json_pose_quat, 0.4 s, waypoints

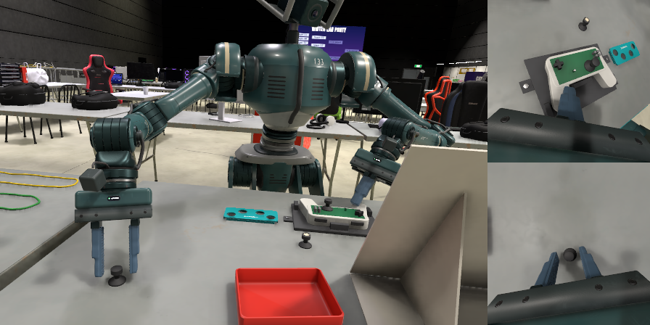R 630 -415 27, 38 6 -92, 13 -99 -1, 39. L 408 92 49, 28 -54 -79, -72 -66 20, 0. Base. Camera 1092 -288 330, -95 14 -27, 13 99 5
{"right": {"position": [0.630, -0.415, 0.027], "rotation": [0.018, -0.978, -0.061, -0.197], "gripper": 0.039}, "left": {"position": [0.408, 0.092, 0.049], "rotation": [0.210, 0.879, -0.354, 0.242], "gripper": 0.000}, "base": [0.000, 0.000, 0.000]}

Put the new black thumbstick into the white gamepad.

{"right": {"position": [0.631, -0.415, 0.022], "rotation": [0.017, -0.979, -0.061, -0.193], "gripper": 0.000}, "left": {"position": [0.409, 0.092, 0.037], "rotation": [0.208, 0.882, -0.353, 0.232]}}
